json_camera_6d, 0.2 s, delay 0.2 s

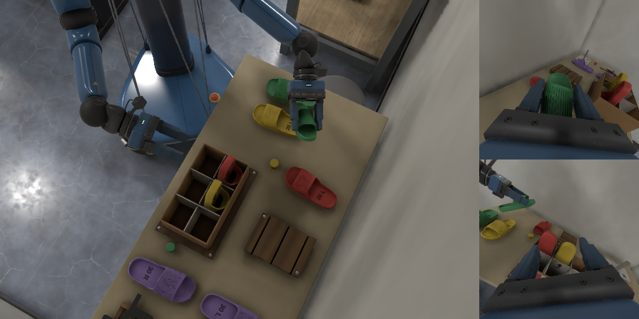R -149 -34 1204, 91 37 18, -9 60 -80, 76. L 183 -91 1298, 1 100 -7, -99 0 -13, 56. Base. Camera 1367, 0 -32 -95
{"right": {"position": [-0.149, -0.034, 1.204], "rotation": [0.403, -0.711, -0.576, -0.089, 0.597, -0.798], "gripper": 0.076}, "left": {"position": [0.183, -0.091, 1.298], "rotation": [0.132, -0.075, -0.988, -0.991, -0.001, -0.132], "gripper": 0.056}, "base": [0.000, 0.000, 0.000]}

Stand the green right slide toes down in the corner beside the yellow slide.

{"right": {"position": [-0.170, -0.071, 1.193], "rotation": [0.271, -0.878, -0.395, 0.014, 0.414, -0.910], "gripper": 0.076}, "left": {"position": [0.134, -0.100, 1.266], "rotation": [0.365, -0.245, -0.898, -0.928, -0.027, -0.370], "gripper": 0.054}, "base": [0.000, 0.000, 0.000]}
